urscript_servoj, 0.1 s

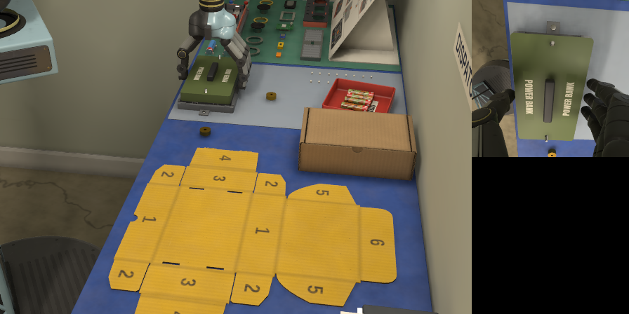R joints -2 36 -2 127 4 17 30, 567 4 866, 1 0 -100, 84 -54 1, 132, tips 0 -79 176, 30 76 178, 0 76 178, -30 76 178. Torso joints 551. Base. Camera 18 -1348 1610, 34 75 -57, 91 -41 0
servoj([-0.0383, 0.6253, -0.0342, 2.2166, 0.0625, 0.2933, 0.5222])
rq_move(34)
set_thumb([0.000, -0.079, 0.176])
set_index([0.030, 0.076, 0.178])
set_middle([0.000, 0.076, 0.178])
set_ring([-0.030, 0.076, 0.178])
set_torso([0.551])
set_base([0.000, 0.000, 0.0000])

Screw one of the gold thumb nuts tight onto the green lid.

servoj([-0.0430, 0.6095, -0.0360, 2.2254, 0.0629, 0.2999, 0.5248])
rq_move(33)
set_base([0.000, 0.000, -0.0003])
